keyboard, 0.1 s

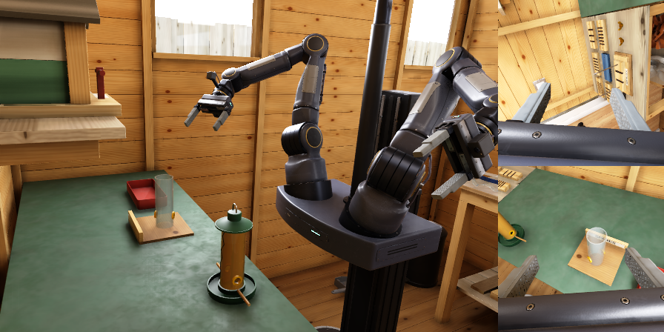R -146 220 1241, -41 61 -68, -85 2 53, 110. L 331 181 639, -78 42 -47, 51 86 -7, 75. Base. Camera 550, 1 28 96, 100 -5 0

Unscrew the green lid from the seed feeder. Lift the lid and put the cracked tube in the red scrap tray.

R> d2 f5 s13 i3 q1 l2 L> a13 f3 w5 k6 e5 l6
